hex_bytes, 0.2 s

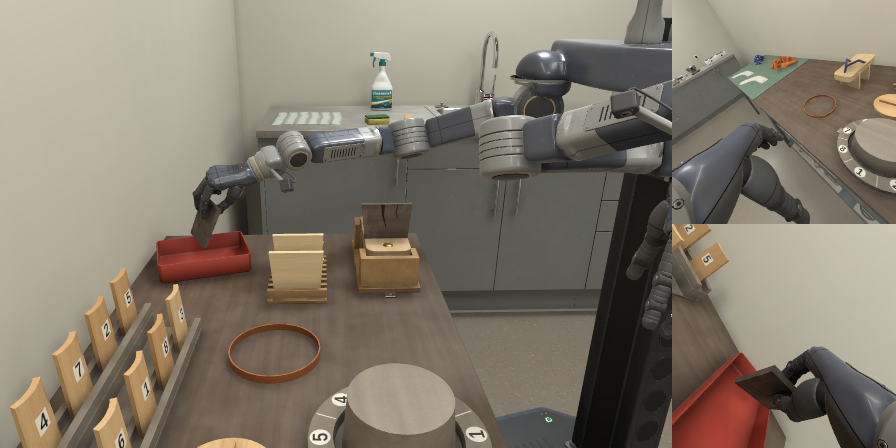R -287 409 1129, -53 84 10, -79 -44 -44, 5, tips 15 37 124, 24 56 126, 7 57 125, -10 43 56, -22 42 51. L 330 275 505, -25 97 7, 30 1 95, 96, tips 15 12 123, 21 -106 124, 4 -106 125, -13 -107 122, -28 -104 102. Base. Camera 525, 0 36 93, 100 0 0

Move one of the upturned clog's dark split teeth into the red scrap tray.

83B7EC9288097F085EFFF800800800800800800800800800800800800800800800800800800800800800000800800800800800800800800800800800800800800800800800800
